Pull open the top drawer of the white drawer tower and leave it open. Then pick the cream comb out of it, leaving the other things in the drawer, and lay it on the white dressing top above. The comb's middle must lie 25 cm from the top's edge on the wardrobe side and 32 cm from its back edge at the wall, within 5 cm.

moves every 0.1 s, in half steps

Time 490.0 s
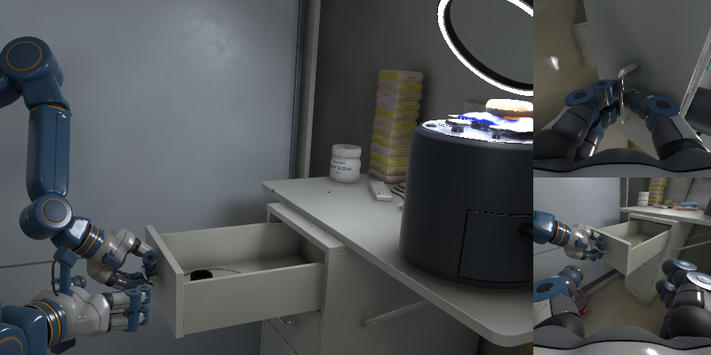C515 R447592426535514593593504465092t500442616i515556617m485556617e410510364 L446613489572562532556421525000t500512615i515491616m485491616e387519515

R531472562475510516500t500512499i500488499m500488499 L490490497t500508500i500488501m500490500
R534470567473512518500t500512497i500488497m500488497 L479480492t500511501i500490501
R532468570473514518500t500512494i500488494m500488494 L473462488502500496500t500511501i500490501m500491501
R532468570473514518500t500513493i500487493m500487493 L471446488503504492500t500505501i500495500m500495501
R534470569473514518500t500512494i500488494m500488494 L477428494507508485500t500501501i500498500
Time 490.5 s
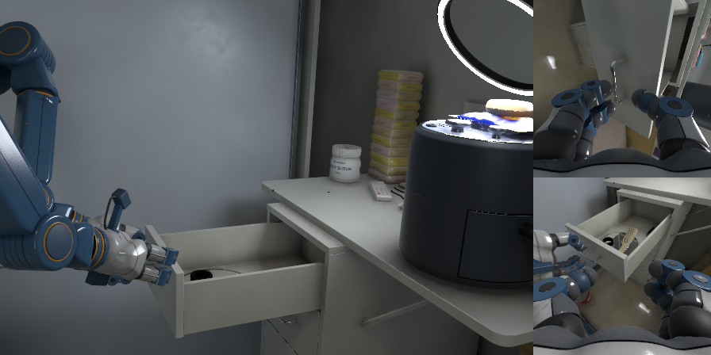C515 R456584444540541582588509453057t500459611i515539613m485539613e403494378 L441606486574559532554420524020t500523615i515480617m485481617e383512513

R534474571473514518500t500511497i500488497m500488497 L488414501508512479500
R534482571474514520500t500510498i500489498m500489498 L497418506508516475500
R532490568475512518500t500506499i500494499m500494499 L501434508508518475500
R527498554479510514500t500506500i500495500m500495500 L503458508506516479500
R519504538485508511500t500502499i500499500m500499500 L504478506505512484500
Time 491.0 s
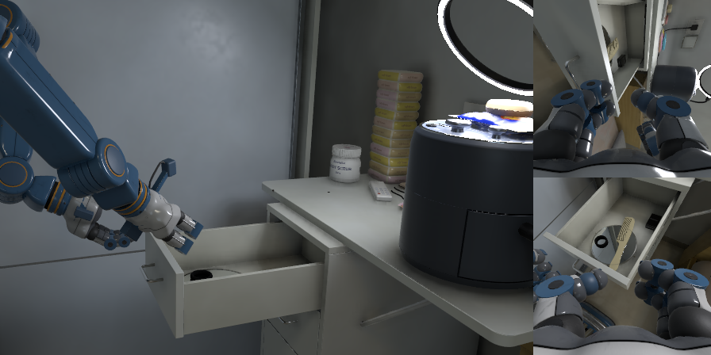C515 R465580463539566564579511440031t500473608i515526609m485526609e404490389 L440587488589539523538408510020t500522616i515479617m485480617e374502517

R517504533487508509500t500506497i500495498m500495498e518508525 L504488506503510486500
R519506533489508509500t500502499i500499499m500499499 L504490504503508486500
R519508536489506509500t500504498i500496498m500496498e496482595 L503490506503508488500
R517512539487506511500t500498501i500501501m500501501e490484613 L503490506503510488500
R517514539485508511500t500501500i500499500m500499500e488494613 L502488504503510488500
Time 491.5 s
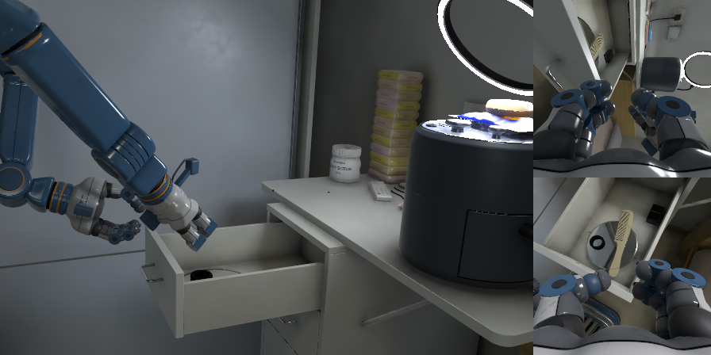C515 R470583473536576554574511434026t500476606i515524608m485524608e405489408 L441584489595527516527404505020t500522616i515479617m485480617e374504520

R520518544483510511500t500498501i500501501m500501501e486506620 L502488504503508490500
R527530554479512514500t500500501 L502490504501508490500
R532540566475512516500t500502499i500498499m500498499 L502492504501506492500
R532540564475512516500t500504498i500497499m500497499
R527534552481512514500t500499501i500500501m500500501
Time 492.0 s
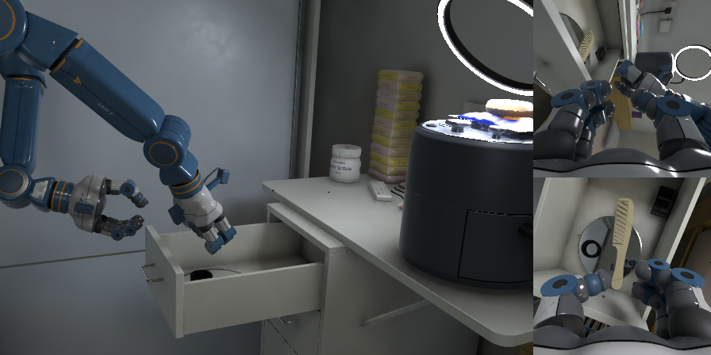C515 R478592489529590533566506426023t500477606i515522608m485522608e402499445 L441582490597521512521402502020t500522616i515479617m485480617e374505522

R517526537487510509500
R510518525491506507500t500498502
hold
hold
hold
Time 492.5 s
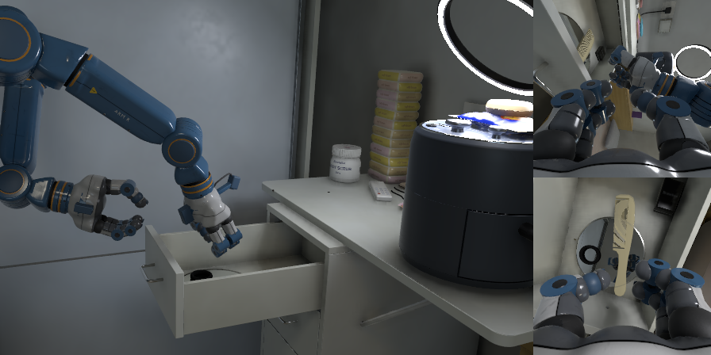C515 R480595493526593527563505423026t500475608i515524610m485523610e402508455 L441582490597521512521402502020t500522616i515479617m485480617e374505522

hold
R500508500496500504500
R500518500493500509500
R500532502489500515500
R500542502484500519500
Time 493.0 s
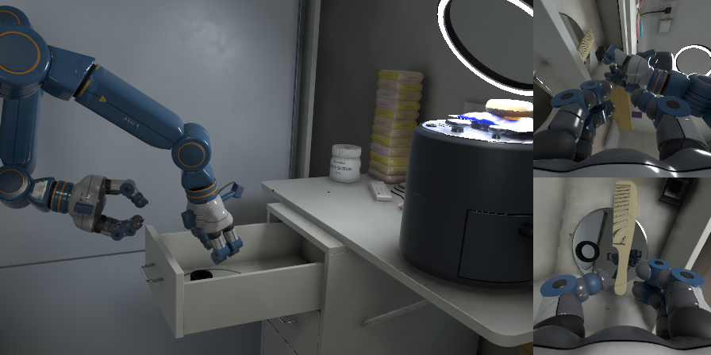C515 R480601493518596521563505422026t500475608i515524610m485524610e404513457 L441582490597521512521402502020t500522616i515479617m485480617e374505522

R500550502482502524500
R500552500480502526500
R500550500482500524500
R498546500485500517500
R498544500493500511500
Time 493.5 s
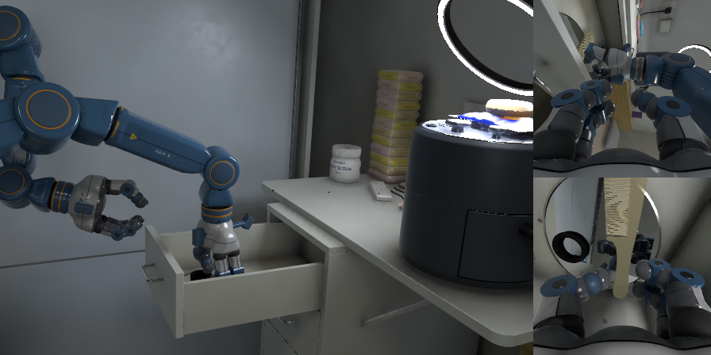C515 R480614493498600505561505421026t500475608i515524610m485524610e413535460 L441582490597521512521402502020t500522616i515479617m485480617e374505522

R500542500
R500538500500500502500
R498530500
R498516500
hold
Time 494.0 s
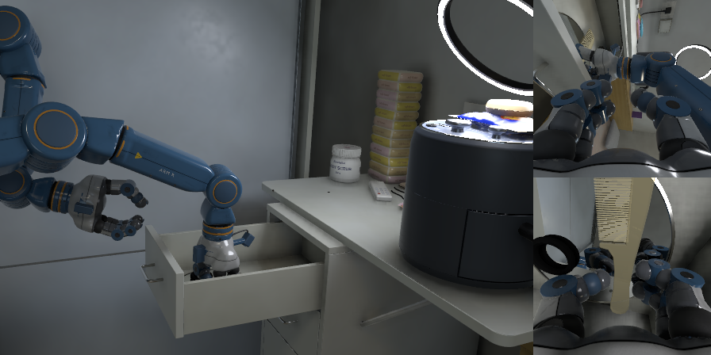C515 R480622493497600505561506421026t500475608i515524610m485524610e416542460 L441582490597521512521402502020t500522616i515479617m485480617e374505522

hold
R500500500
R500502500
R500506500
R500508500
R500512500
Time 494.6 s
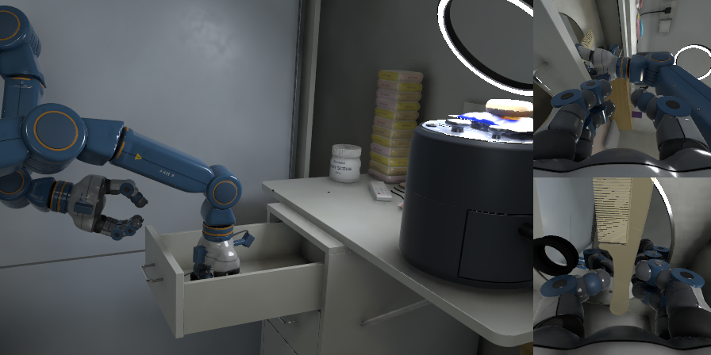C515 R480622494497600505561505421025t500475608i515523609m484523609e416543460 L441582490597521512521402502020t500522616i515479617m485480617e374505522

R500500500
hold
hold
hold
R498500500
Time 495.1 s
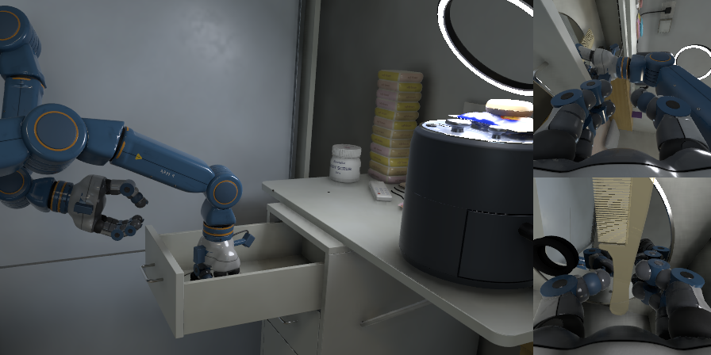C515 R480622494497600505561505421026t500475608i515523609m485523609e416543460 L441582490597521512521402502020t500522616i515479617m485480617e374505522

hold
Rt500505500i500495500m500495500
hold
Rt500505500i500495500m500495500
Rt500505500i500495500m500495500
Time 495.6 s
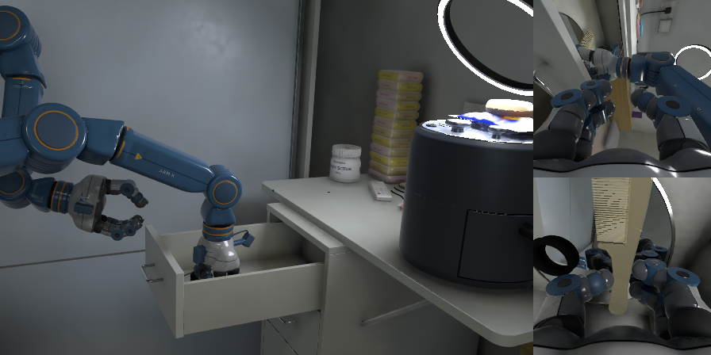C515 R480622494497600505561506421018t500479608i515520610m485520609e416543460 L441582490597521512521402502020t500522616i515479617m485480617e374505522

Rt500501500i500499500m500495500
Rm500495500
Rt500502499i500498499m500499499
Rt500505497i500497498m500498498
hold
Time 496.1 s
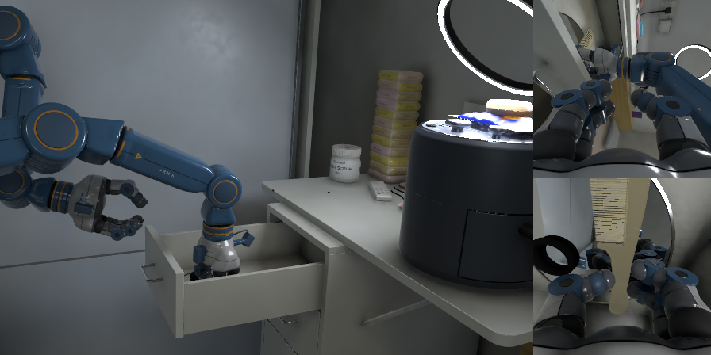C515 R480622494497600505561506421014t500481608i515519610m485517610e416542460 L441582490597521512521402502020t500522616i515479617m485480617e374505522

R500500498t500504498
Ri500496498
Rm500497498
hold
Rt500504498m500496498
Rt500505497i500495497m500496497
R500500500
R500496500
R500490500t500506497i500494497m500495497
R498478500
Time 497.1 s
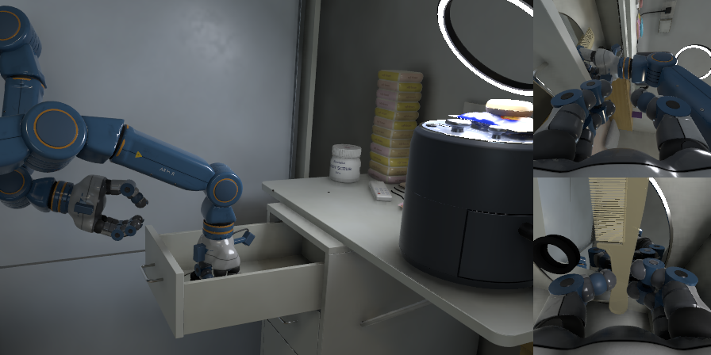C515 R480621493497600505561506421013t500482608i516518610m485517609e416542460 L441582490597521512521402502020t500522616i515479617m485480617e374505522

R498460500500498500500t500507495i500494496
R498438500500496500500
R498418498500494500500
R496402498500492500500
R492396503500490500500
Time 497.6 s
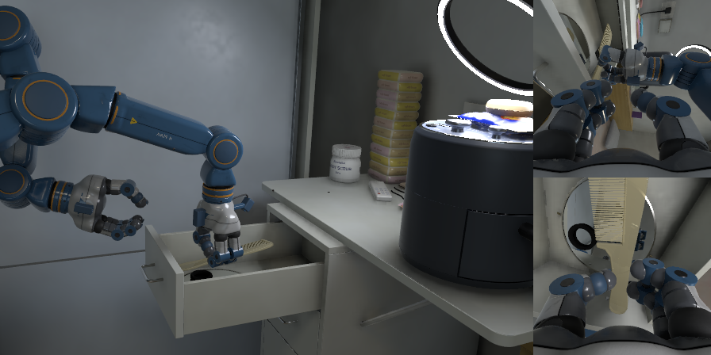C515 R480600493497600505565506424013t500482608i516518610m485517609e413531459 L441582490597521512521402502020t500522616i515479617m485480617e374505522

R481396514498484500500
R466408527498480500500
R453430540500476500500
R451454542500476500500
R463472533500480500500
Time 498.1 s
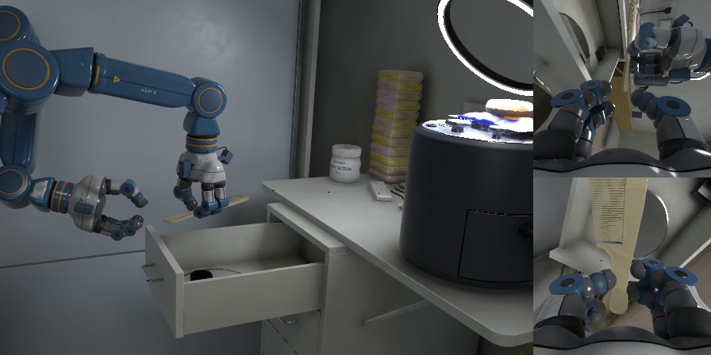C515 R471582501496600504578505438013t500482608i516518610m485517609e406519460 L441582490597521512521402502020t500522616i515479617m485480617e374505522

R476484520500488500500
hold
hold
R500500500
hold
L504500502
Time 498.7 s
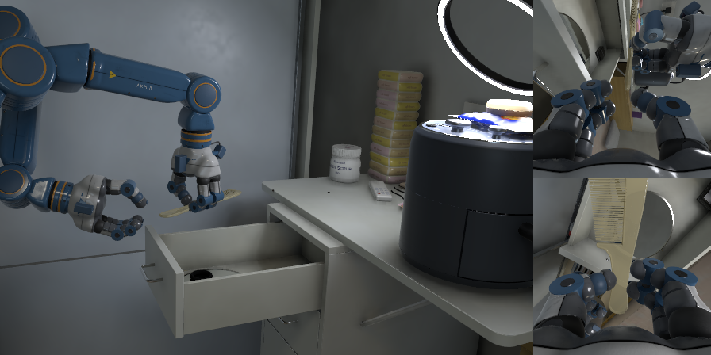C515 R467580504496600503581505442013t500482608i516518610m485517609e404518461 L441582490597521512521402502020t500522616i515479617m485480617e374505522

L516500503
L529500506
L539500507500502500500
L541500509
Rt500508494i499494497m500495497 L539500507
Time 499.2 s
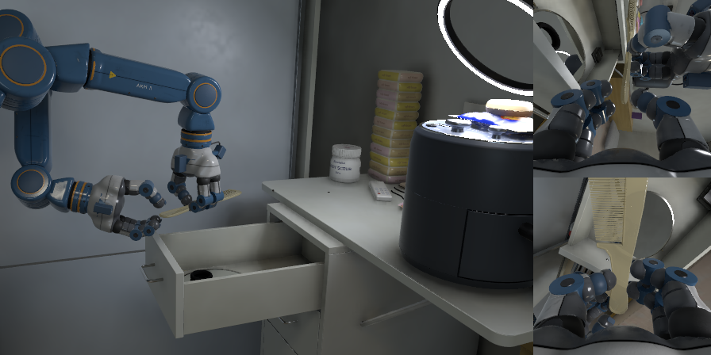C515 R468580504496600503581505442013t500482608i516518610m485517609e404518461 L451582492597521511521402502020t500522616i515479617m485480617e375507523

L534500503
L528500502
L520498502
hold
hold
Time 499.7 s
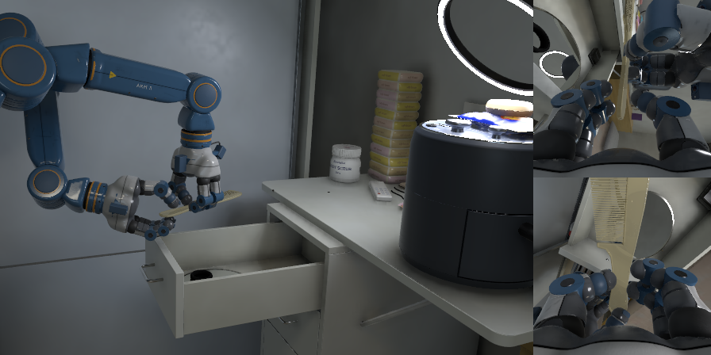C515 R468580504496600503581505442013t500482608i515518610m485517610e404518461 L456582492597521511521402502020t500522616i515479617m485480617e376508522

Lt500498500i500501500m500501500
Lt500495500i500504500m500504500
hold
Lt500495500i500504500m500504500
Lt500495500i500504500m500505500
Lt500495500i500504500m500505501
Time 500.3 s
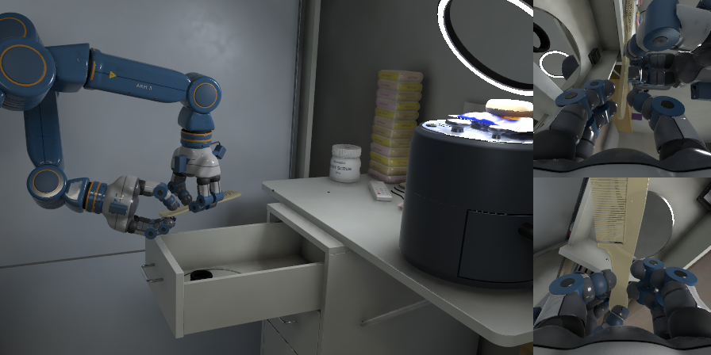C515 R468580504496600503581505442013t500482608i515518610m485517610e404518461 L456582492597521511521402502010t500516616i515483617m485484617e376508523

Lt500495500i500505501m500506503
Lt500495500i500506503m500507502
Lt500498500i500506502m500507500
Lt500500499i500507500m500507498
Lt500499499m500502499
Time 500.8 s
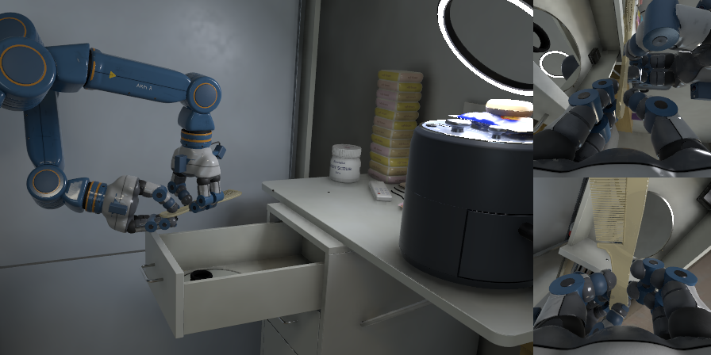C515 R468580504496600503581505442013t500482608i515518610m485517610e404518461 L456582492597521511521402502002t500513617i515488621m485489621e376508522

Lt500493497i500504498m500505498
Lt500489494i500506496m500507497
Lt500486491i500509494m500510495
Lt500487492
hold
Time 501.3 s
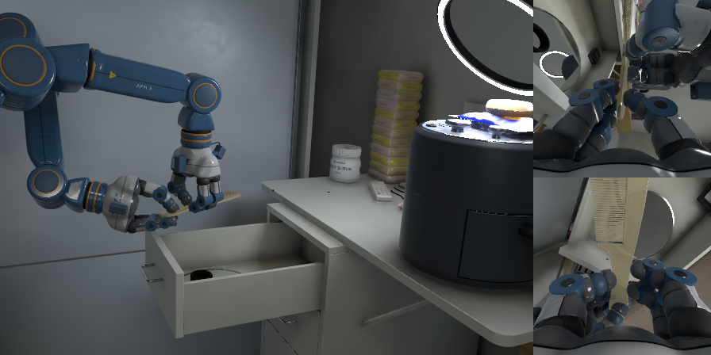C515 R467580504496600503581505442013t500482608i515518610m485517610e404518461 L456582492597521511521402502000t500511616i515489620m485490621e376508523

hold
Rt500505497i500496498m500497499 Lt500489493
Rt500501500i500499500m500499500
Rt500499500i500501500m500501500
Rt500498500i500502500m500502500
Rt500497500i500503500m500503500
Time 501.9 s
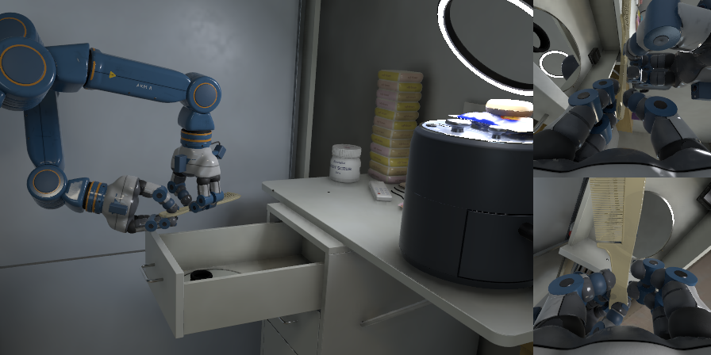C515 R468580504496600503581505442015t500481608i515519610m485517610e404518461 L456582492597521511521402502000t500511616i515489620m485490621e376508523

Rt500497500i500504500m500504500
Rt500495500i500505500m500506500
hold
Ri500502500
Ri500501499
hold
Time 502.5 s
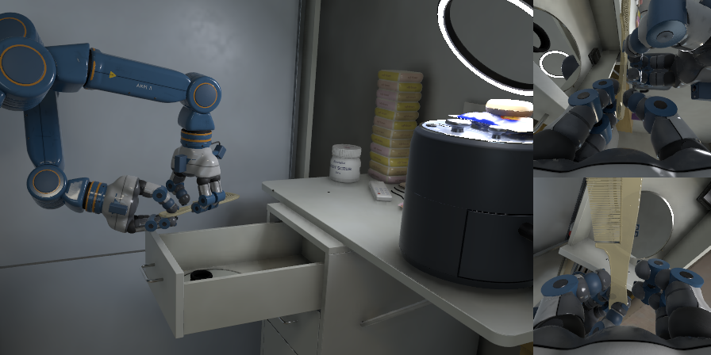C515 R468580504496600503581505442026t500475608i515523610m485524610e404518461 L456582492597521511521402502000t500511616i515489620m485490621e376508523

hold
R498492500
R498476500
R499456492502500498500
R502438478506502496500e483458485
R503438460511504491500
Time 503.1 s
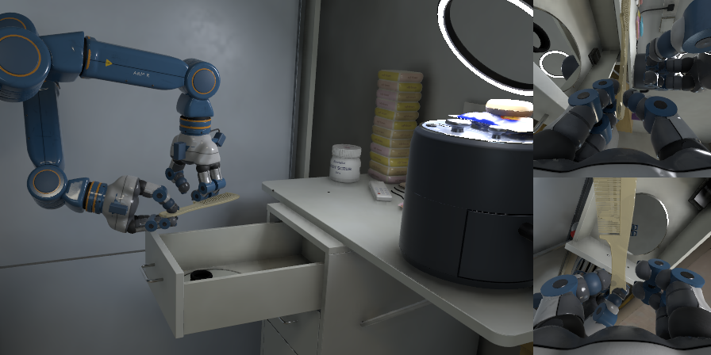C515 R468573503497600504581505442026t500475608i515524609m485524610e402513459 L456582492597521511521402502000t500511616i515489620m485490621e376508523

R505456437517506485500
R505474417520506480500 L502500500
R504482407522508476500 L514500505
R504486403524510476500 L531500511500502500500
R506486401524510476500 L552500518500504500500e508512501
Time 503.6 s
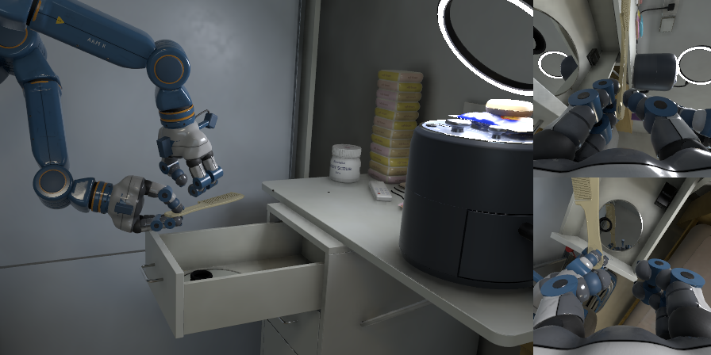C515 R469563480517595524577502437026t500475608i515524609m485524610e390488441 L460582494597521510521402502000t500511616i515489620m485490621e376509523

R505486399524508476500 L570500522500506500500e512518501
R504486401524508476500 L583500527500506500500e514526505
R504488403524510476500 L589500533500506500500e518534504
R504488411522508478500 L593502530500508500500e522538502
R505488421518506480500 L593500530500508500500e524544502
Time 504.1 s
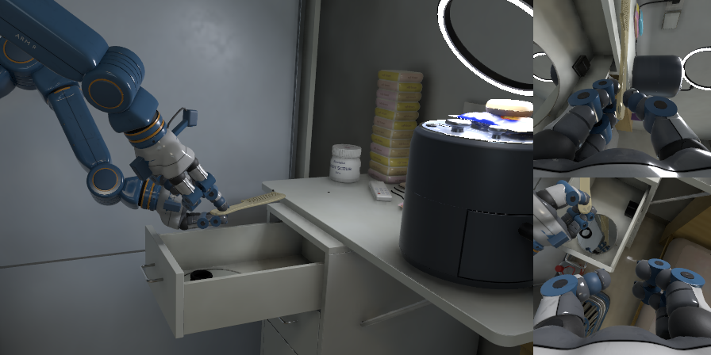C515 R470560456538583541573501431026t500475608i515524609m485524610e385477410 L480583500598521505521402501000t500511616i515489620m485490621e381517524

R505490443513506485500 L593500532500508498500e526550500
R503494464509504491500 L591500530500508498500e528558500
R501498484 L585502529498506500500e525568506
L574504526498504500500e520570504
R498500500500500500500 L554508521500504500500
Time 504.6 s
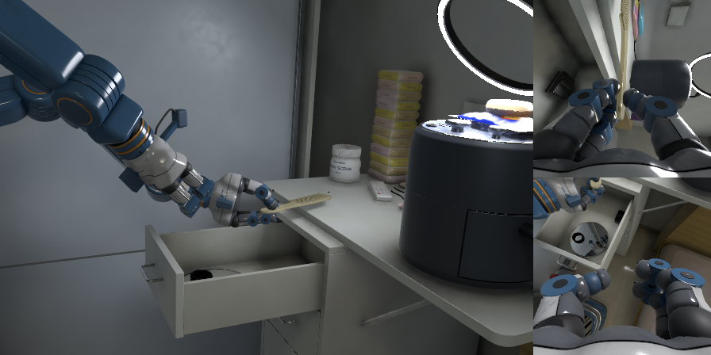C515 R471559445547574547570500429026t500475608i515524609m485524610e383477399 L506584509598521499521402500000t500511616i515489620m485490621e388533524

L537512515
L525518508
L519524508e510548501
L517522509e506548503
L513518507e508536497
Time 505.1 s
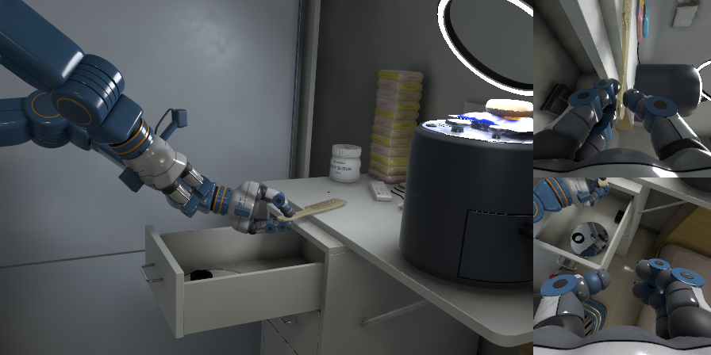C515 R471559445548574547570500429026t500475608i515524609m485524610e383477399 L514589512598521498521402500000t500511616i515489620m485490621e391546523

L506510501
hold
hold
hold
Lt500492495i500507497m500508496
Lt500498499i500502499m500503499
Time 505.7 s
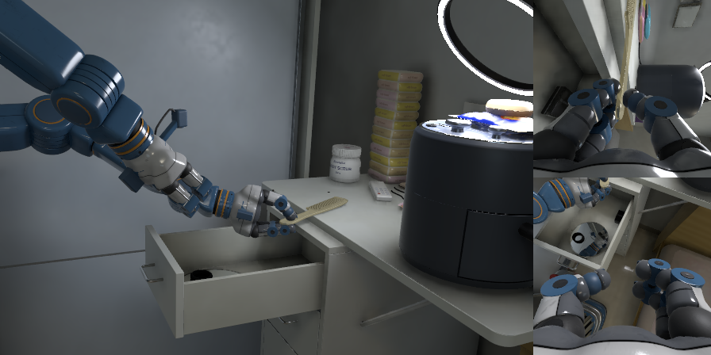C515 R471559445548574547570500429026t500475608i515524609m485524610e383477399 L515590513598521498521402500000t500511616i515489620m485489621e391548523

Lt500501500i500499498m500500499
Lt500502500i500497498m500500496
Lt500502500i500495499m500498497
Lt500502500i500496499m500499496
Lt500507499i500494499m500491498
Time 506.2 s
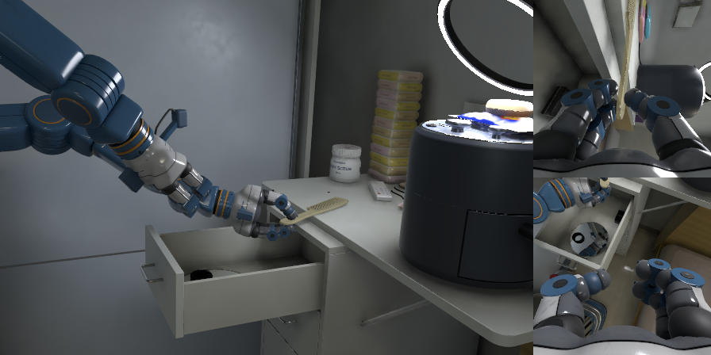C515 R471559445548574547570500429026t500475608i515524609m485524610e383477399 L515590513598521498521402500004t500514616i515486618m485488619e391548523

Lt500508499m500487500
Lm500492499
Lt500503500m500497500
L498498496
L493498487500494500500m500501500
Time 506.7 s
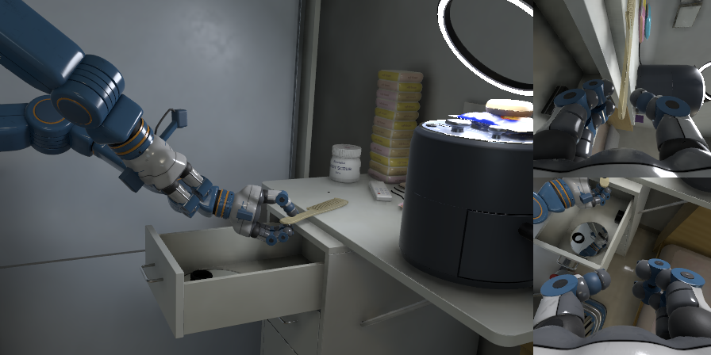C515 R471559445548574547570500429026t500475608i515524609m485524610e383477399 L515590512598521498521402500018t500521616i515481617m485480617e391548523

L486498479500488502500m500501500
L478498472500482502500m500501500
L471500468500476504500
L471500464500474504500
L473496466500474504500e510462449
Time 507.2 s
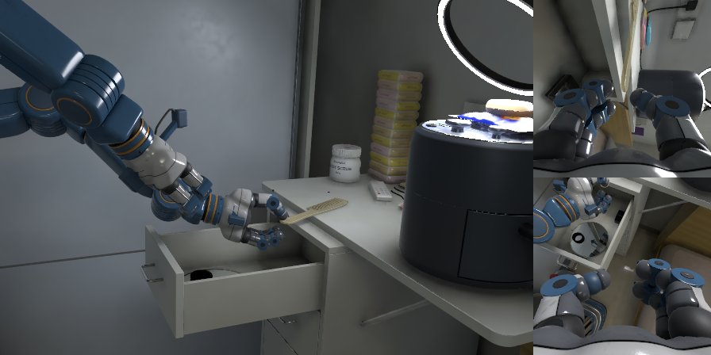C515 R471559445548574547570500429026t500475608i515524609m485524610e383477399 L509590505596523515522403504018t500521616i515481617m485481618e393537514

L480492482499476506500e506468455
L492484499499476506500
L499482508499478506500
L503480510498480504500
L503482510498482504500
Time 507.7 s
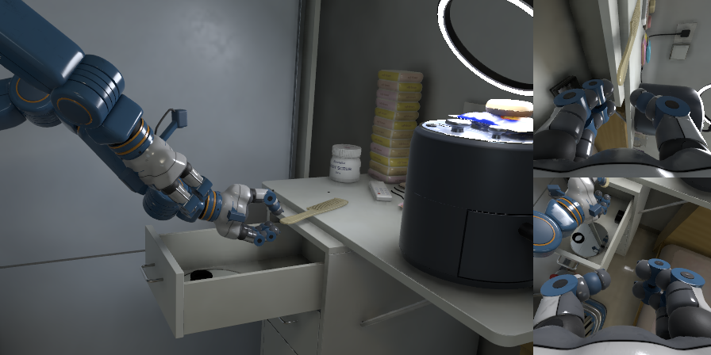C515 R471559445548574547570500429026t500475608i515524609m485524610e383477399 L506587504590528534526404510018t500521616i515481617m485481618e394531505

L501486506498486504500
hold
hold
L502498502
L507498509502500500500
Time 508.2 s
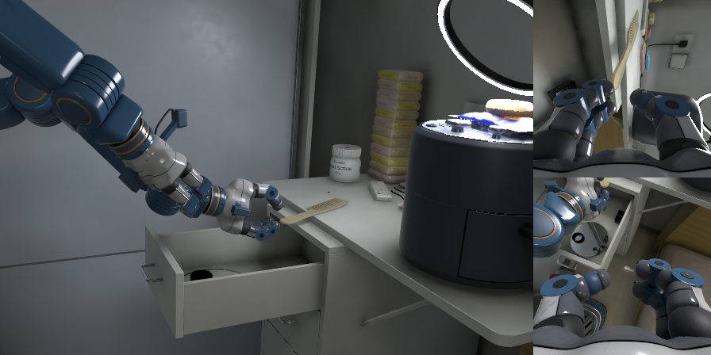C515 R471559445548574547570500429026t500475608i515524609m485524610e383477399 L507585505587529539527404512018t500521616i515481617m485481617e395531503

L514498519
L522498528
L529498534
L529500538
L529500538
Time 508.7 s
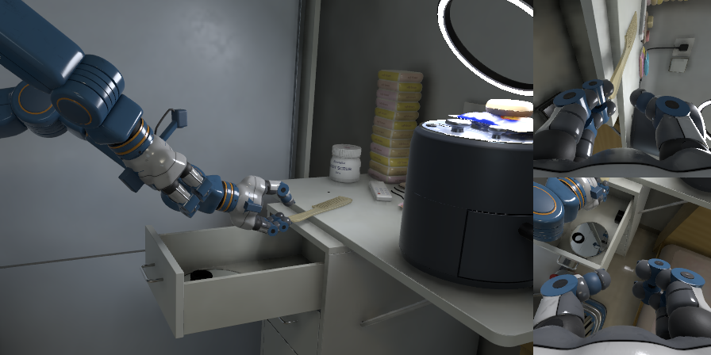C515 R471559445548574547570500429026t500475608i515524609m485524610e383477399 L513585513587529539527404512018t500521616i515481617m485481617e396537503

L531500537
L529498534
L524498528
L518498521
L509498511
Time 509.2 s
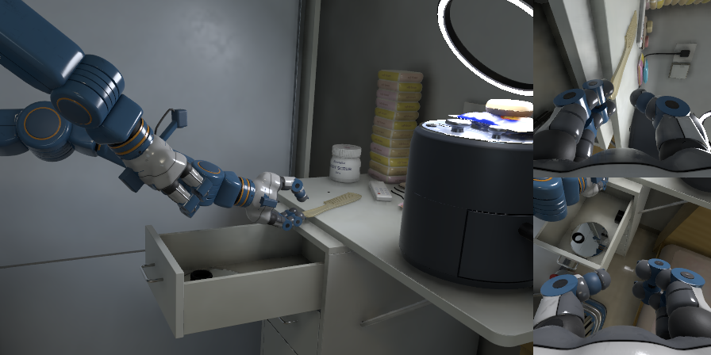C515 R471559445548574547570500429026t500475608i515524609m485524610e383477399 L520585521587529539527404512018t500521616i515481617m485481617e398548501

hold
hold
hold
L486498495
L471498488
